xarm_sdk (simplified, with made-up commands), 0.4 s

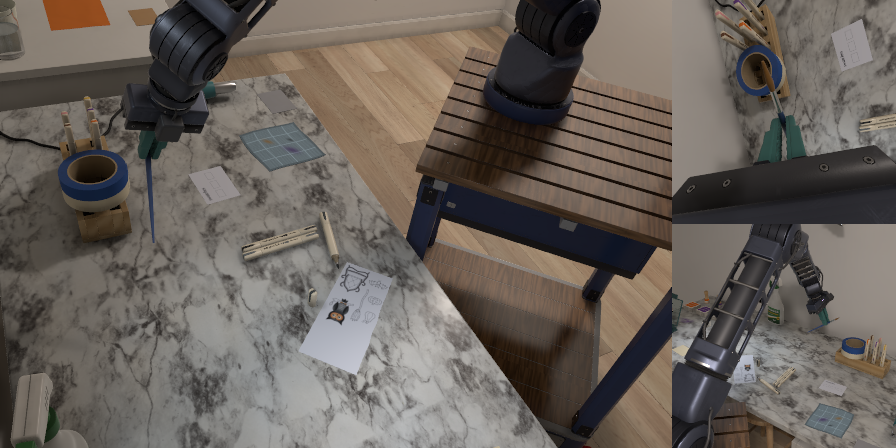R 684 614 962, 39 -4 -92, -68 -69 -26, 8. Camera 211 1262 1565, 17 -71 -69, -93 -34 11
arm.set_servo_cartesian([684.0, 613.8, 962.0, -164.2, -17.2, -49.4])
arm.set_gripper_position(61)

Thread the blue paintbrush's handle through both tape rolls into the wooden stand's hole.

arm.set_servo_cartesian([746.5, 595.0, 1012.6, -164.6, -45.9, -31.7])
arm.set_gripper_position(0)
